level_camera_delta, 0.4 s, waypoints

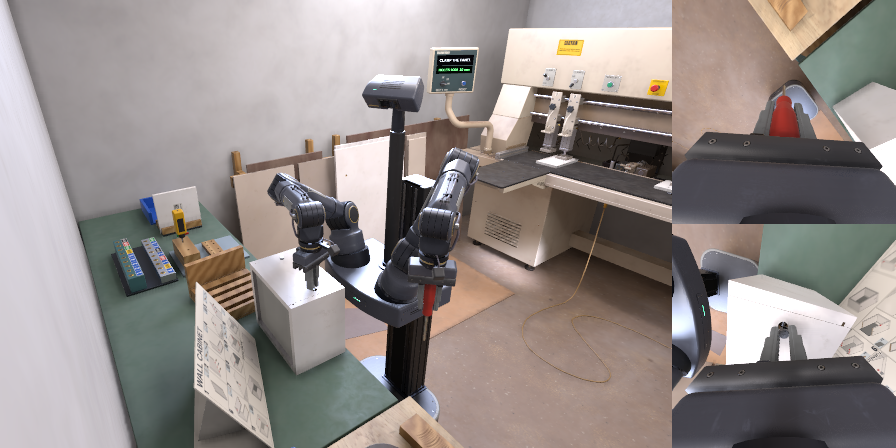R -74 676 1007, 0 100 0, -59 0 -81, 13. L 226 624 837, 0 100 0, -98 0 18, 27. Base. Camera 946, 0 43 90, 100 1 0

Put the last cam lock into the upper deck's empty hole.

R506499497500500500487 L500499500500500500473 B500500500
